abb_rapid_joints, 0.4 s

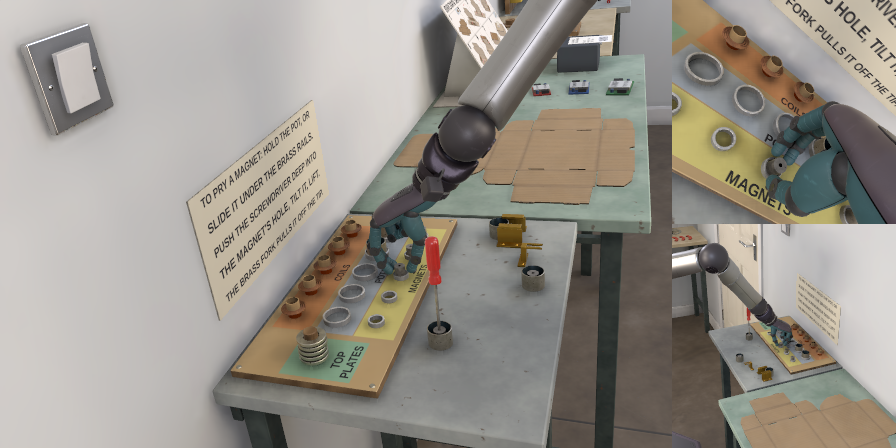R joints 38 73 40 92 -130 19 88, 625 -43 22, -1 1 -100, 100 10 -1, 19, tips 16 31 124, 24 66 125, 6 64 125, -10 42 56, -22 42 51. Torso joints 787. Base. Camera 242 772 554, 46 -77 -44, -88 -44 -15
MoveAbsJ [37.9,73.0,39.5,92.2,-130.5,19.1,87.7], vmax, fine, tool0;
g_MoveTo 18.5;
Set_thumb [15.8,31.3,123.7];
Set_index [23.8,65.6,125.3];
Set_middle [6.4,64.1,124.8];
Set_ring [-10.2,42.4,56.1];
Set_little [-22.2,41.7,51.1];
Set_torso [787.1];
Set_base [0.0,0.0,0.0];

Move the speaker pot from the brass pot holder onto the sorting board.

MoveAbsJ [36.7,66.7,37.9,94.5,-124.0,16.8,85.9], vmax, fine, tool0;
g_MoveTo 43.6;
Set_thumb [14.8,17.6,123.7];
Set_index [23.8,76.4,125.2];
Set_middle [6.4,76.3,124.8];
Set_ring [-10.1,38.8,63.2];
Set_little [-21.6,39.6,56.2];
Set_base [0.2,0.0,0.0];
